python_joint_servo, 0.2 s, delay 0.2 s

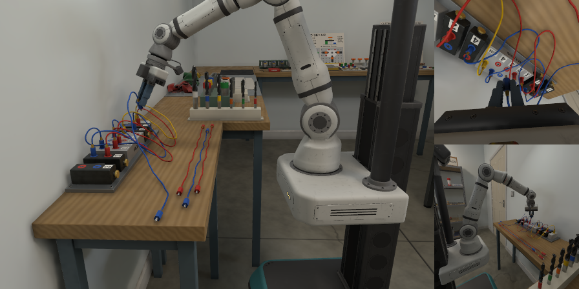R joints 16 15 101 25 46 -71, 622 -95 177, 41 20 -89, -61 79 -11, 13. Torso joints 362. Base. Camera 397 1028 411, -2 -94 -33, -100 3 -2
arm.servo_j([0.286, 0.269, 1.764, 0.437, 0.796, -1.231])
arm.gripper.move(0.013)
torso.move(0.362)
base.move(0.000, 0.000, 0.000)

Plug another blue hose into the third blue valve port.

arm.servo_j([0.269, 0.438, 1.682, 0.851, 0.666, -1.393])
arm.gripper.move(0.000)
